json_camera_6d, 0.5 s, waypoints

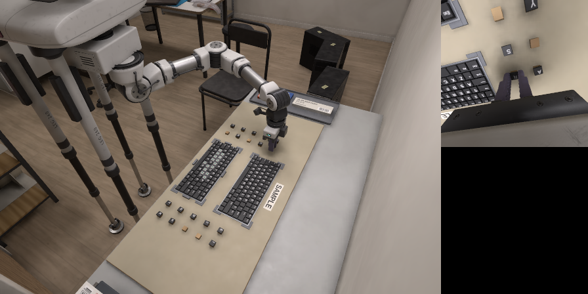R 208 -3 1084, 5 71 71, 52 -62 59, 17. Base. Camera 807, -5 -70 -71
{"arm": {"position": [0.208, -0.003, 1.084], "rotation": [-0.854, -0.336, 0.397, 0.518, -0.623, 0.586], "gripper": 0.017}, "base": [0.000, 0.000, 0.000]}

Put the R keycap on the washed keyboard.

{"arm": {"position": [0.177, -0.012, 1.060], "rotation": [-0.858, -0.332, 0.392, 0.511, -0.625, 0.590], "gripper": 0.015}, "base": [0.000, 0.000, 0.000]}
